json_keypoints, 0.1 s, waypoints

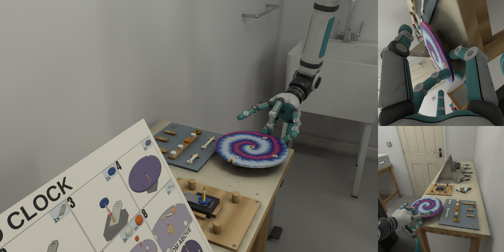R 460 -20 56, 18 89 -42, -96 6 -28, 132, tips 0 -92 146, 39 -13 147, 24 33 147, -53 73 146, 12 4 126. Base. Camera 192 906 524, 45 -78 -43, -86 -50 1
{"arm": {"points": [438.9, -126.4, 106.6, 533.1, -24.2, 77.1, 387.3, -15.4, 34.4], "thumb": [0.0, -91.8, 146.0], "index": [38.8, -12.9, 146.6], "middle": [23.8, 32.7, 146.5], "ring": [-52.9, 72.9, 146.5], "little": [11.5, 3.8, 126.5]}, "base": [0.0, 0.0, 0.000]}

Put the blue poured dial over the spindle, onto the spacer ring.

{"arm": {"points": [441.5, -113.1, 105.8, 535.9, -10.9, 76.5, 389.9, -2.0, 33.6], "thumb": [0.0, -91.3, 146.2], "index": [38.5, -12.7, 146.5], "middle": [23.8, 32.9, 146.5], "ring": [-52.7, 72.1, 147.0], "little": [11.6, 3.8, 126.5]}}
